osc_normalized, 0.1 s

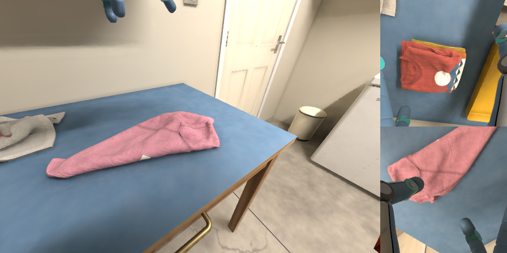R 434 -65 283, 0 0 -100, 100 8 0, 61, tips 0 -37 123, 96 0 109, 0 37 123, -96 0 108. L 379 411 318, 0 0 -100, -51 -86 0, 126, tips 0 73 123, 93 0 112, 0 -72 123, -93 0 112. Base. Head -29 34. Camera 154 -42 246, 72 -39 -57, -48 -88 0

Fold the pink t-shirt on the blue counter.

[-0.006, -0.024, 0.000, 0.001, 0.001, 0.039, 0.12, 0.000, 0.027, -0.001, 0.000, 0.000, 0.000, 0.000, -0.024, 0.000, 0.000, 0.000, 0.000, 0.000, 0.000, 0.000, 0.000, 0.000, 0.000, -1.00, 0.000, 0.000, 0.000, 0.000, 0.000, 0.000, 0.000, 0.000, 0.000, 0.000, 0.000, 0.000, 0.000, 0.000, 0.000, 0.000, 0.000]
